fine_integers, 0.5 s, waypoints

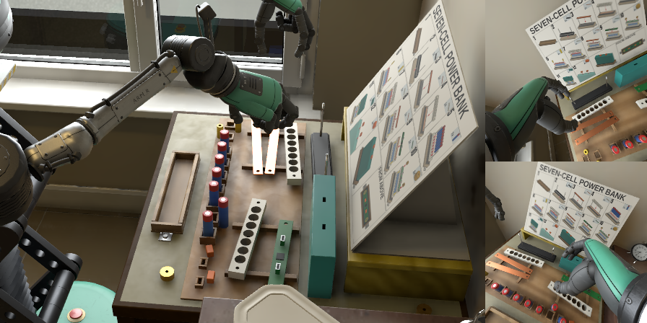R 561 -28 1035, -2 39 -92, 100 8 1, 56, tips 15 11 124, 24 80 126, 6 83 125, -10 40 66, -21 39 59. L 580 211 1039, 0 -21 -98, -100 -2 0, 56, tips 15 -11 124, 24 -80 126, 6 -83 125, -10 -40 67, -21 -39 59. Base. Camera 640 -1021 1714, -9 79 -61, 99 11 0
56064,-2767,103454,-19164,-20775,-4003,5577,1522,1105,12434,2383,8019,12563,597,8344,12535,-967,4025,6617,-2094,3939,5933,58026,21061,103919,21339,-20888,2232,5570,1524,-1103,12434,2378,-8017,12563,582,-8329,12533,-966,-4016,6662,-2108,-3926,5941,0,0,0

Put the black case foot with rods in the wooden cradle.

60098,-181,100092,-18885,-20412,-4503,3164,1518,2160,12438,2385,6866,12566,595,6849,12542,-979,4043,6658,-2073,3938,5931,61932,21778,99357,20354,-19497,4355,3157,1519,-2159,12438,2381,-6865,12566,579,-6922,12538,-970,-4028,6648,-2099,-3847,6011,-4,-7,-1
